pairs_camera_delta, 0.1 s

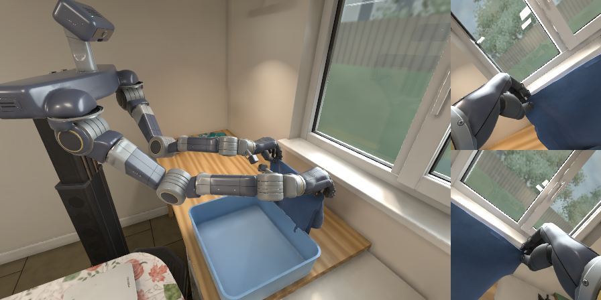R 307 130 674, 56 58 59, 72 -70 1, 1, tips 11 33 124, 21 49 125, 1 50 127, -13 47 122, -28 49 110. L 212 35 858, 55 59 59, -72 69 -1, 1, tips 18 -37 124, 23 -54 126, 4 -51 126, -13 -47 121, -27 -49 109. Base. Camera 1542, 0 -89 -46

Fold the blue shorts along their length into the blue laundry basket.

R: position x=-27 y=+14 z=-8 rotation rx=-1.2 ry=-1.2 rz=+2.3 grip=-1 thumb thumb_x=+7 thumb_y=+31 thumb_z=-13 index index_x=-2 index_y=-18 index_z=-9 middle middle_x=+3 middle_y=-12 middle_z=-7 ring ring_x=+0 ring_y=-1 ring_z=+0 little little_x=+0 little_y=+1 little_z=+0 | L: position x=-26 y=+13 z=-8 rotation rx=-0.9 ry=-1.1 rz=+2.2 grip=-1 thumb thumb_x=+0 thumb_y=-29 thumb_z=-13 index index_x=-3 index_y=+16 index_z=-7 middle middle_x=+1 middle_y=+11 middle_z=-6 ring ring_x=+0 ring_y=-1 ring_z=+0 little little_x=+0 little_y=+0 little_z=+0 | base forward=+0 left=+0 turn_left=+0.0
